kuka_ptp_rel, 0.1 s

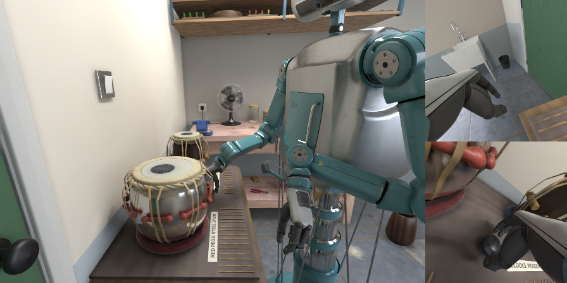R joints 9 21 -35 95 -15 -76 75, 418 -228 50, 0 0 -100, 82 -57 0, 60, tips 10 8 123, 21 84 125, 3 83 125. L joints -13 18 -37 127 -39 -112 125, 271 238 139, 34 0 -94, 0 -100 0, 11, tips 15 -29 125, 15 -65 126, 6 -44 74. Torso joints 427. Base. Camera 482 638 526, -10 -96 -27, -99 11 -3

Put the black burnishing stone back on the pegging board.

R: PTP_REL {A1 -1.55, A2 0.98, A3 0.58, A4 5.15, A5 0.12, A6 -3.32, A7 -0.85}
R: GRIP(69.7)
R: SET_index({index_x -0.1, index_y -2.5, index_z 0.2})
L: GRIP(10.3)
